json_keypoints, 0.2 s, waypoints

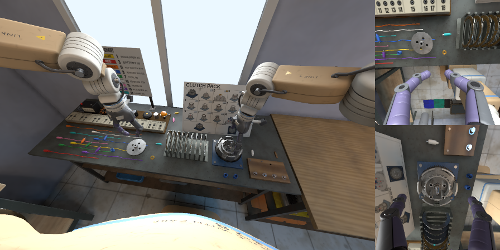R 457 -160 952, 0 0 -100, -100 1 0, 126, tips 0 -74 146, 0 74 147. L 369 282 1024, 0 0 -100, 0 -100 0, 28, tips 0 23 146, 0 -22 147. Base. Head 8 49. Camera 96 12 1439, 64 9 -76, 14 -99 0
{"right": {"points": [456.9, -160.2, 1071.5, 530.1, -160.4, 951.6, 384.0, -159.5, 951.5], "thumb": [0.0, -74.4, 145.7], "index": [0.0, 73.9, 146.8]}, "left": {"points": [369.2, 282.0, 1143.9, 369.0, 257.8, 1023.9, 369.0, 306.2, 1024.0], "thumb": [0.0, 22.8, 146.3], "index": [0.0, -22.1, 146.9]}, "base": [0.0, 0.0, 0.000], "head": [0.138, 0.859]}

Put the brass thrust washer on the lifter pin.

{"right": {"points": [445.7, -166.8, 1077.3, 511.4, -174.5, 957.3, 380.0, -158.7, 957.3], "thumb": [0.0, -61.4, 145.7], "index": [0.0, 61.9, 146.8]}, "left": {"points": [369.2, 282.2, 1143.9, 369.1, 258.0, 1023.9, 369.1, 306.1, 1023.9], "index": [0.0, -22.6, 146.7]}, "head": [0.135, 0.860]}
